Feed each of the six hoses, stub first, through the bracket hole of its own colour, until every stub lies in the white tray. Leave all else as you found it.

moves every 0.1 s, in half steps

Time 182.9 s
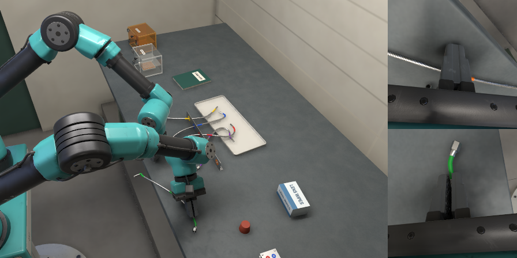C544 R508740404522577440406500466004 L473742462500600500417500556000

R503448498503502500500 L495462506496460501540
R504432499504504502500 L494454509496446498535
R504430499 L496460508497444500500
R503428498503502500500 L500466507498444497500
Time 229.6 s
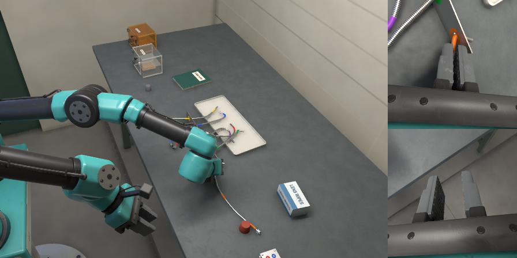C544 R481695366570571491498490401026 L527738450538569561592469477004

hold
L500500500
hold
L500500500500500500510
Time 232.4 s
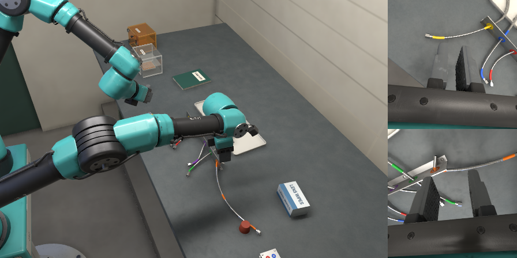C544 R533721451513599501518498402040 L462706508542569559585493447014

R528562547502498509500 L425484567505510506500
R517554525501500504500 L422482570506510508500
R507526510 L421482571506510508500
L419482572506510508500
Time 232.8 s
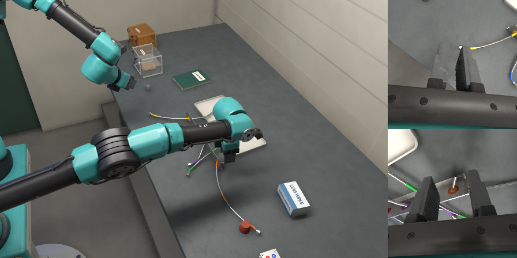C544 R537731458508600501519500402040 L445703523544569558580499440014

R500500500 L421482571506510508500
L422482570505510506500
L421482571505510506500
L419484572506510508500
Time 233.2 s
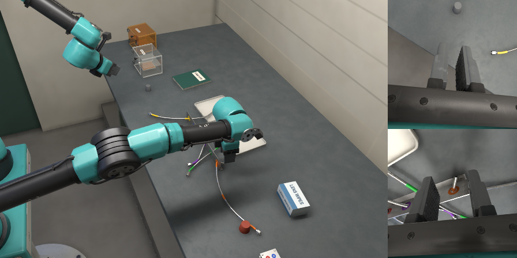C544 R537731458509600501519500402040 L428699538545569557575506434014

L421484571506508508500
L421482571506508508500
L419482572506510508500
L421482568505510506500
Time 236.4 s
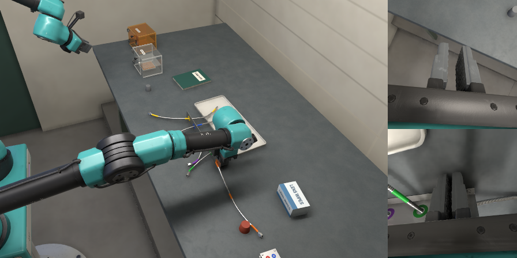C544 R534743460500600500542500409005 L398693564546568557565518426014

R503500498
R504500495
R505502494500504500500
R507500492500510500500
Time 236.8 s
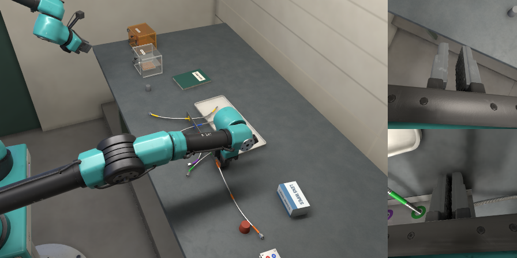C544 R534743459500600500540500408005 L398693564546568557565518426014

R507500492500524500500
R508498491499538498500
R511498491499544498500
R511498491500546500500
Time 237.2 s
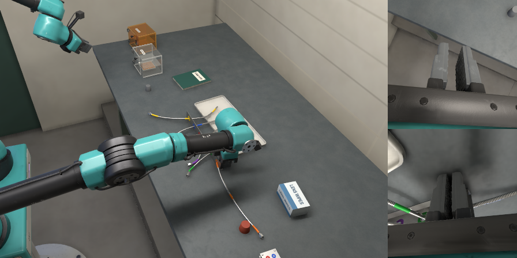C544 R536743458500600500513500401005 L398693564546568557565518426014

R511498489500550500500
R511498489500550500500
R511496489500548500500
R511496489499546498500
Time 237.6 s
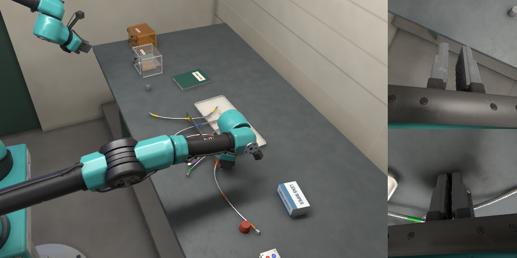C544 R537742456499600500477500403005 L398693564546568557565518426014

R511496489499540498500
R511496491500532500500
R511498491500524500500 L500500500
R510500493499514498500
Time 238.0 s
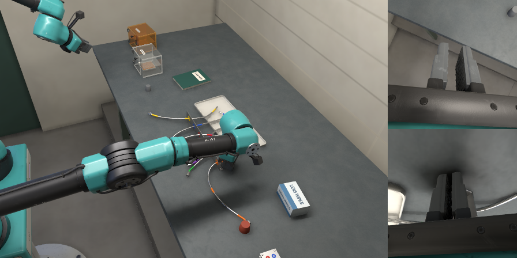C544 R539742455499600500456499410005 L398693564546568557565518426014

R509498496
R510498497
R510498497500496500500
R509500498
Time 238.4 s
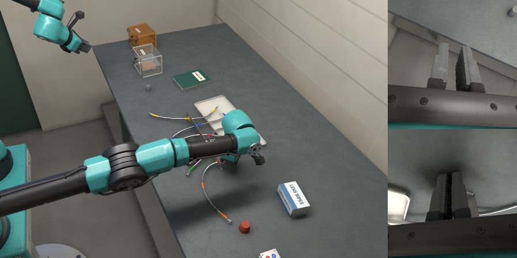C544 R541741455500600500456500410005 L398693564546568557565518426014

hold
R503500498
hold
R502500499
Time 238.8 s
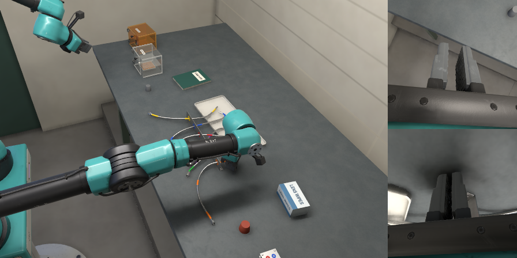C544 R541742455500600500456499410005 L398693564546568557565518426014

hold
hold
hold
R506492501499496496500
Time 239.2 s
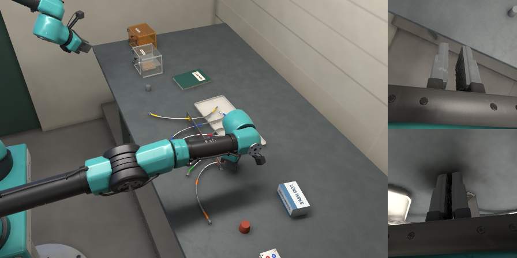C544 R541742455500600500457500410005 L398693564546568557565518426014

R512484503500494490500
R522476509499492486500
R525474516498488481500
R526478538498484474500
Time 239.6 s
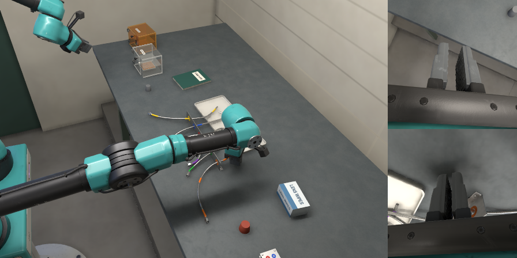C544 R546737458512599499464504407005 L398693564546568557565518426014

R525478556496482465500
R523482566495480461500
R524480567494480459500
R524484567491480462500
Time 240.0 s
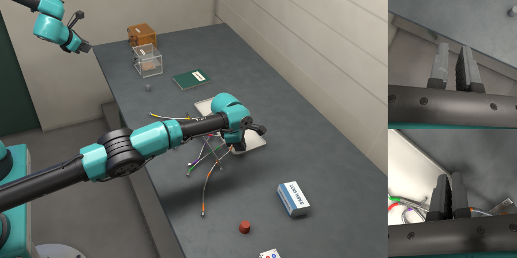C544 R551733472539592499480508402005 L398693564546568557565518426014

R525486569490480460500
R528486567488480459500
R527492565487480460500
R521508554489484466500
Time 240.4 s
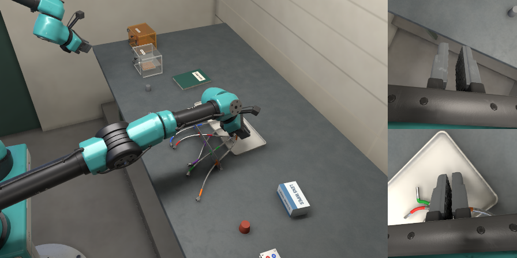C544 R556731486564577499496502400005 L398693564546568557565518426014

R516524538491490474500
R510536520495496486500
R503542508
R502526499
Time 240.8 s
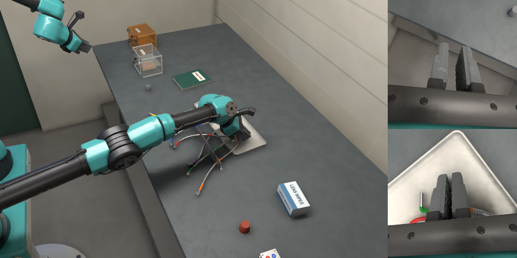C544 R558738490571571499499499400005 L398693564546568557565518426014

hold
hold
hold
hold
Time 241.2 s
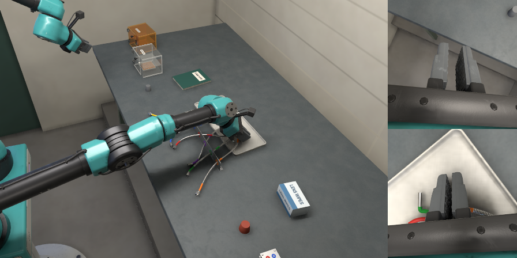C544 R558738489571571499499500400005 L398693564546568557565518426014

R500500500500500500521
hold
hold
hold
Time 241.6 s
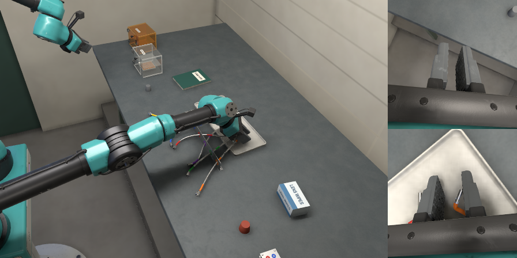C544 R558738489571571499499500400026 L398693564546568557565518426014

hold
hold
hold
hold
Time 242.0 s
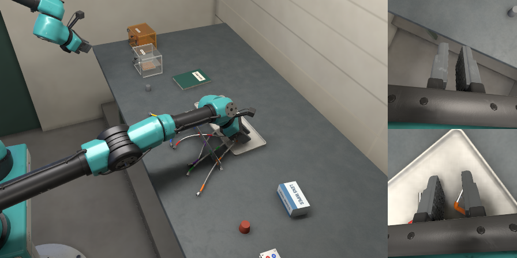C544 R558738489571571499499500400026 L398693564546568557565518426014

hold
hold
hold
hold
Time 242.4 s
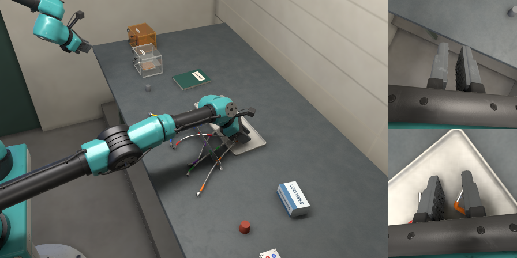C544 R558738489571571499499500400026 L398693564546568557565518426014

R492456496
R481412492
R464394492502494496500
R448410494502490493500
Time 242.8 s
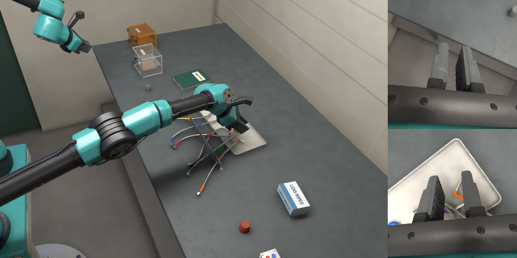C544 R552721488572569502502500400026 L398693564546568557565518426014

R432412494503486490500
R424426496503482488500
R419430496505480486500
R416430496502480486500
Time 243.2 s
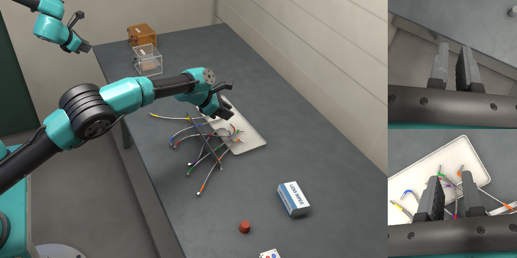C544 R535704487578561514515502401026 L398693564546568557565518426014

R415428497502480483500
R415430497502482483500
R415428497502482483500
R420432498502484483500
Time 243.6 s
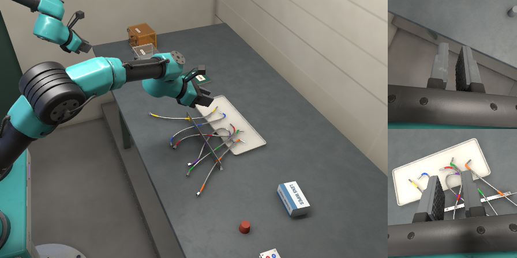C544 R517689486583550526530501405026 L398693564546568557565518426014

R448456497501490489500
R482486499499496496500
hold
hold
hold
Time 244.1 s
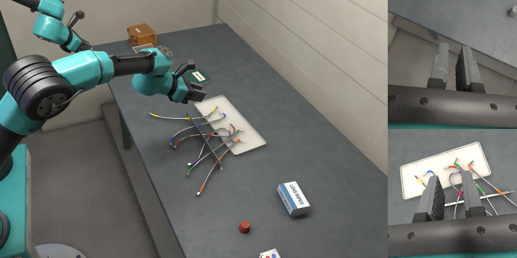C544 R512685486584547529533500406026 L398693564546568557565518426014

hold
R491506462499504506540 L500500500500500500540
R480512422497506510540 L500500500500500500540
R476512403499506511540 L500498500500500500540
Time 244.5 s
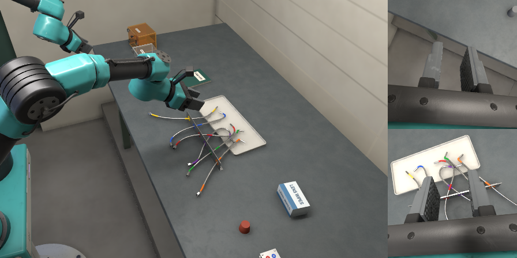C544 R509687475582551526530500405044 L398693564546568557565518426031

R475516408499506511540 L501500502500500500540
R474516404499508511540 L500500500500500500540
R474516407499508511537 L500500500500500500540
R476514405497508512500 L499500498500500500540
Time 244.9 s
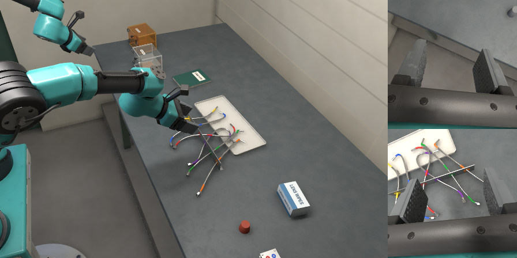C544 R504690455579557521525502403080 L398693564546568557565518426067

R476516405497508512500 L500500500
R476516405497508510500
R474516407497508510500
R476516405497510512500
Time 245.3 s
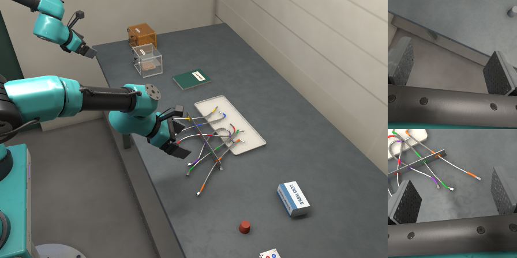C544 R499693434576564515519501402094 L398693564546568557565518426094

R476516405497510512500
R476516405497508510500
R475514408497508510500
R474514407497510510500
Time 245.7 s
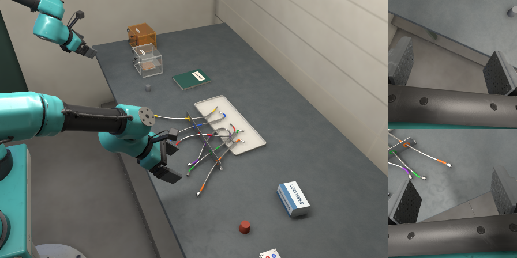C544 R493697413571570509512501401094 L398693564546568557565518426094

R476514413496508508500
R486510445498506507500
R495504481
hold
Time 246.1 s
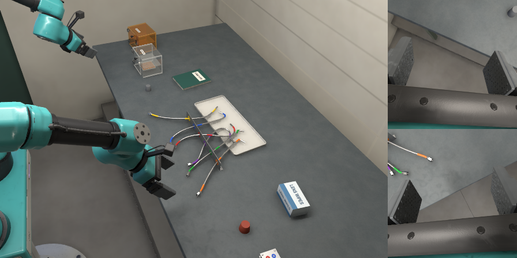C544 R491698404569572506508500400094 L398693564546568557565518426094

hold
hold
hold
hold
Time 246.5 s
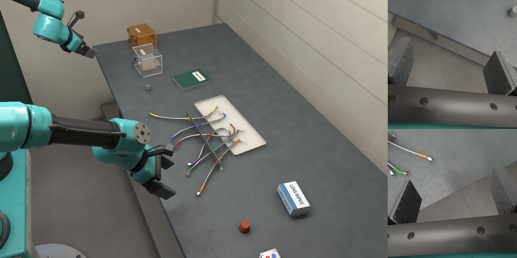C544 R491698404569572506508500400094 L398693564546568557565518426094

hold
hold
hold
hold
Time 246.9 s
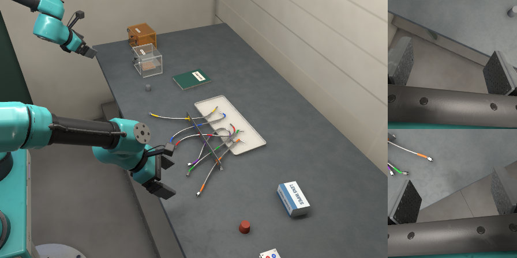C544 R491698404569572506508500400094 L398693564546568557565518426094

done
